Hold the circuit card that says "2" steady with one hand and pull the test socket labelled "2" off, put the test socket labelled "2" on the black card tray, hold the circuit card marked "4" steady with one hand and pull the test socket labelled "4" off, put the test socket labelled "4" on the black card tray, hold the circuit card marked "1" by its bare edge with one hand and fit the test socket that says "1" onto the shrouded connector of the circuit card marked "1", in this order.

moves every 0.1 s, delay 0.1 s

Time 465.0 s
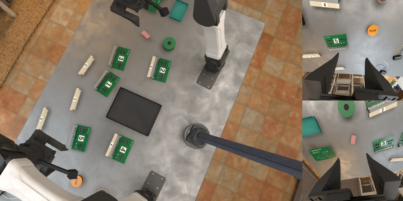C581 R492687359500600500452500412075 L421687228501600500453500412075

hold
R500502496500495501500
R501505490499488502494
R502508483498478504500
R502509477498470505497
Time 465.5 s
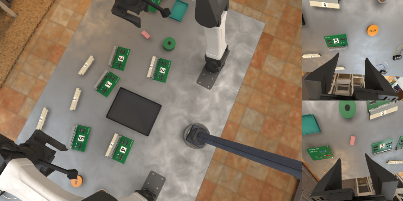C581 R492689357499600499460498408069 L421687228501600500453500412075

R503511473498463506500
R505513471498461507496
R506514469497459507500
R505513469497459507496
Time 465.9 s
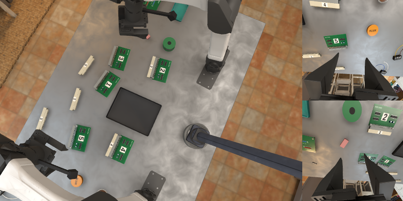C581 R493693347492599494507494400062 L421687228501600500453500412075

R505513469497459507500
R506513469497460507496
R507514469498459507500
R506515470498459507497
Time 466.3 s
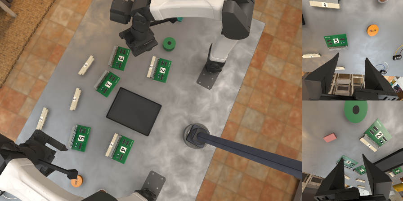C581 R496698335489598484557493418054 L421687228501600500453500412075

R505515471498460506500
R505515472497462506500
R505513475497467506500
R505510479498474505500
